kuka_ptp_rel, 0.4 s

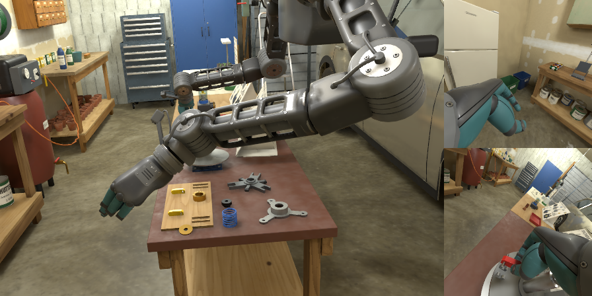R joints -7 33 3 88 -3 -84 92, 388 -571 195, -2 1 -100, -4 -100 -1, 1, tips 16 35 124, 16 56 126, 7 45 63, -10 43 56. L joints -12 62 -19 114 -3 -47 132, 510 396 325, 57 -35 -74, -52 -85 0, 11, tips 15 -28 124, 15 -65 126, 6 -43 74, -10 -41 66. Torso joints 658. Base. Camera 322 1141 704, -5 -94 -34, -100 7 -6

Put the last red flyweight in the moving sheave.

R: PTP_REL {A1 -1.97, A2 -0.45, A3 -1.15, A4 -0.66, A5 -2.06, A6 3.13, A7 0.91}
R: GRIP(0.0)
L: PTP_REL {A1 0.08, A2 -0.03, A3 -0.03, A4 -0.03, A5 0.02, A6 0.00, A7 -0.04}
L: GRIP(10.9)
